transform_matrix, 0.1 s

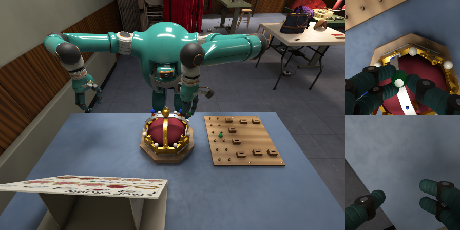R 495 -270 972, -1 0 -100, 94 -34 -1, 40, tips 0 -29 145, 12 28 146, -12 28 146. L 538 160 996, -1 1 -100, 93 -35 -1, 9, tips 0 12 145, 12 -16 147, -12 -11 146. Base. Camera 988 157 1421, -71 -10 -70, -12 99 -2
right matrix: 0.342 0.940 -0.008 0.495 0.940 -0.342 -0.004 -0.270 -0.006 -0.006 -1.000 0.972; gripper: 0.040; thumb: 0.000 -0.029 0.145; index: 0.012 0.028 0.146; middle: -0.012 0.028 0.146
left matrix: 0.355 0.935 -0.014 0.538 0.935 -0.355 0.006 0.160 0.000 -0.015 -1.000 0.996; gripper: 0.009; thumb: 0.000 0.012 0.145; index: 0.012 -0.016 0.147; middle: -0.012 -0.011 0.146
base: 0.000 0.000 0.000

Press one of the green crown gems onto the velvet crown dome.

right matrix: 0.343 0.939 -0.008 0.494 0.939 -0.343 -0.003 -0.270 -0.005 -0.006 -1.000 0.972
left matrix: 0.411 0.911 -0.005 0.561 0.911 -0.411 0.004 0.107 0.001 -0.006 -1.000 1.015; gripper: 0.000; thumb: 0.000 0.006 0.143; index: 0.012 -0.008 0.144; middle: -0.012 -0.007 0.144
